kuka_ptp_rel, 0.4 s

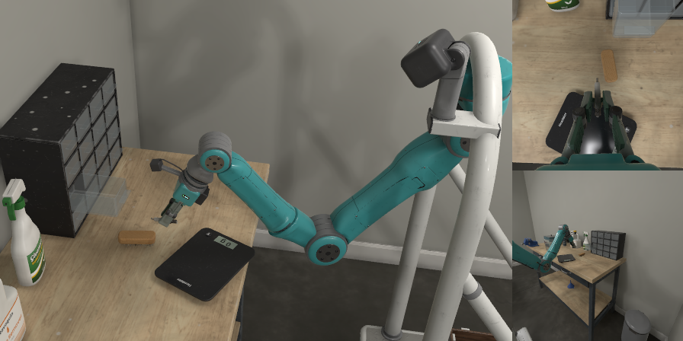R joints -16 37 104 -7 -112 9, 977 170 131, 50 2 -86, 5 -100 0, 17. Camera 624 1346 1132, 10 -81 -58, -99 -15 4

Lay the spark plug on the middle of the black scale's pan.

PTP_REL {A1 -4.84, A2 -9.18, A3 8.95, A4 -1.81, A5 -0.53, A6 2.34}
GRIP(0.0)
